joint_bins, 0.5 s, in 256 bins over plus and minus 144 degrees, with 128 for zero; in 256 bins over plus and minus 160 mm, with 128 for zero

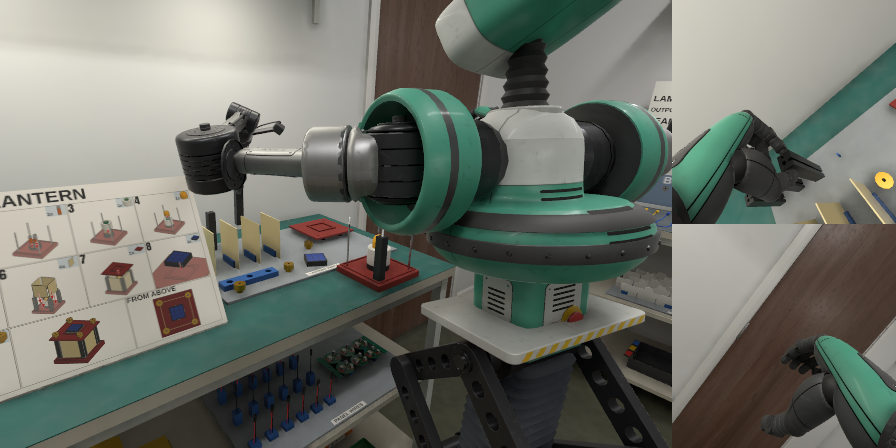R joints 68 95 -48 120 -133 35 -128, 567 -381 332, 64 -1 -77, 77 0 64, 71, tips 15 4 125, 21 90 125, 4 90 125, -12 90 122, -27 91 109. L joints 91 52 -74 79 62 -69 37, 665 325 180, 1 0 -100, -99 -16 -1, 6, tips 15 -31 124, 16 -59 125, 6 -44 65, -10 -41 58, -21 -40 52. Torso joints 224. Base. Camera -380 513 416, 86 -41 -30, -42 -91 4

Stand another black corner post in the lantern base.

128 128 128 128 128 128 128 190 128 128 128 128 128 128 128 128 128 128 128 128 128 128 128 130 133 131 140 138 126 117 0 128 128 128 128 128 128 128 127 126 127 127 127 128 127 127 127 128 128 128
